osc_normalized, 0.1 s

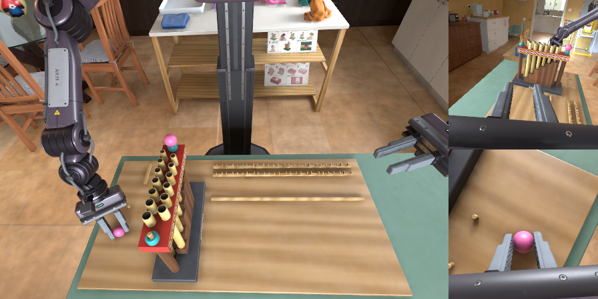R 606 -329 28, 36 22 -91, 52 -85 0, 28. L 575 287 297, 26 -95 -18, -97 -26 0, 28. Base. Camera 858 8 662, -65 -6 -76, -3 100 -5

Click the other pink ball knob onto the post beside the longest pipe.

[-0.002, -0.003, 0.022, 0.000, 0.000, 0.000, 1.00, 0.000, 0.000, 0.000, 0.000, 0.000, 0.000, 0.49, 0.000, 0.000, 0.000]
